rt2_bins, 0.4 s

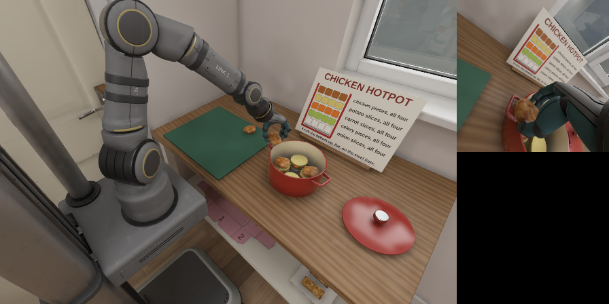R 486 -81 134, -1 1 -100, 90 -44 -1, 38, tips 12 14 104, 18 65 105, 4 64 105. Base. Camera -33 -431 625, 49 56 -67, 72 -69 -4

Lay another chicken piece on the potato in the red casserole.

0 116 100 134 129 128 69 181 129 129 129 128 128 128 128 128 128 128 128 128
